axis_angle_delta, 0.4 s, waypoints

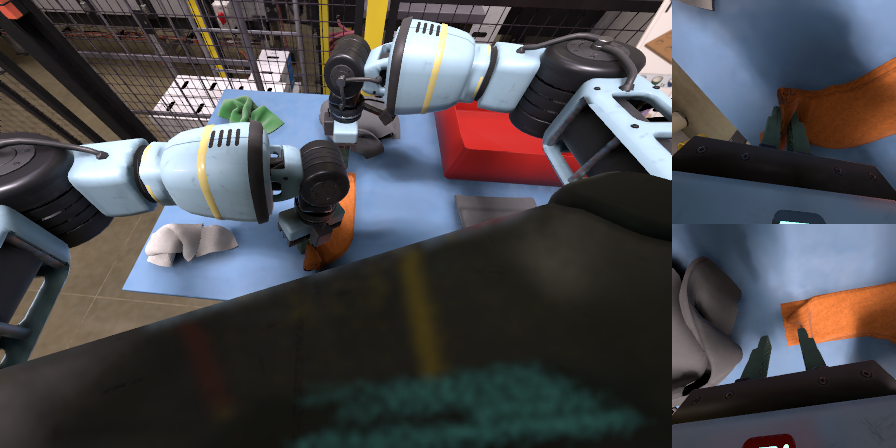R 558 -158 64, 0 1 -100, -95 32 1, 38. L 363 -9 36, -8 25 -96, 25 -93 -27, 10. Base. Head -17 63. Camera 174 -18 489, 43 -14 -89, -30 -95 0

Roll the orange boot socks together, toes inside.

right position: 0.0 0.0 0.0; rotation: 0.53 -0.22 0.82 0.1
left position: 0.2 -1.1 0.0; rotation: 0.97 0.26 0.05 14.3; gripper: 0.7
base: 0.0 0.0 0.0
